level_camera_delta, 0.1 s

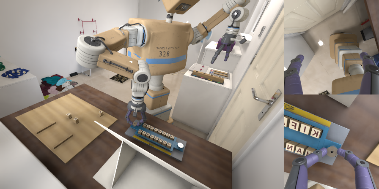R 12 509 506, -1 100 -1, -99 -1 14, 20, tips 0 -18 145, 0 19 146. L 491 203 775, 0 100 0, -84 0 -54, 126, tips 0 75 146, 0 -74 147. Base. Camera 1292, 5 54 84, 100 -10 0

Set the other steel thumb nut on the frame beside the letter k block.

R500501499501559501485t500529485i500456473 L500500500500500500500
